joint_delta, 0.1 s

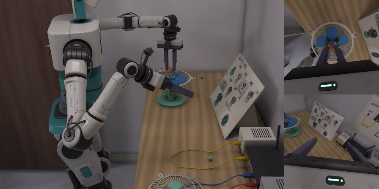R joints -9 47 38 140 -108 81 -4, 432 -326 325, 77 31 -55, 42 -90 8, 128. L joints 78 37 -73 91 -99 99 111, 502 186 198, 0 -1 -100, 85 -53 1, 29. Torso joints 390. Base. Camera 166 -1497 917, 9 89 -45, 99 -13 -5

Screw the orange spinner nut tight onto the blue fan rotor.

R500500499500500500500500 L496496497495495495497488 B500500500
